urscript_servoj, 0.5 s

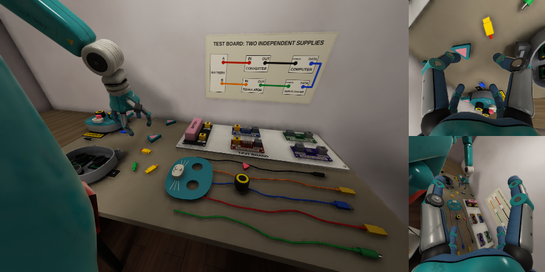R joints 36 57 -3 139 117 -53 83, 288 -112 453, 2 98 -18, 99 -4 -11, 126, tips 0 -73 123, 72 0 123, 0 72 123, -72 0 123. L joints 26 111 -68 125 -117 43 -88, 270 553 91, 17 19 -97, -63 -73 -25, 77, tips 0 45 124, 45 0 123, 0 -45 123, -45 0 123. Torso joints 542. Base. Head 46 31. Camera 138 64 309, 60 61 -52, 72 -70 0
servoj([0.6369, 0.9893, -0.0590, 2.4239, 2.0464, -0.9198, 1.4408]) # right
rq_move(0) # right
set_thumb([0.000, -0.073, 0.123]) # right
set_index([0.072, 0.000, 0.123]) # right
set_middle([0.000, 0.072, 0.123]) # right
set_ring([-0.072, 0.000, 0.123]) # right
servoj([0.4615, 1.9387, -1.1905, 2.1844, -2.0334, 0.7537, -1.5297]) # left
rq_move(99) # left
set_thumb([0.000, 0.045, 0.124]) # left
set_index([0.045, 0.000, 0.123]) # left
set_middle([0.000, -0.045, 0.123]) # left
set_ring([-0.045, 0.000, 0.123]) # left
set_torso([0.542])
set_base([0.000, 0.000, 0.0000])
set_head([0.7987, 0.5463])

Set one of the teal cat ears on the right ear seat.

servoj([0.6352, 0.9894, -0.0574, 2.4254, 2.0472, -0.9197, 1.4404]) # right
servoj([0.6445, 1.6801, -1.1967, 1.7787, -1.5443, 0.9625, -2.2015]) # left
set_index([0.046, 0.000, 0.123]) # left
set_middle([0.000, -0.046, 0.124]) # left
set_ring([-0.045, 0.000, 0.124]) # left
set_base([0.000, 0.000, 0.0001])
set_head([0.8007, 0.5463])
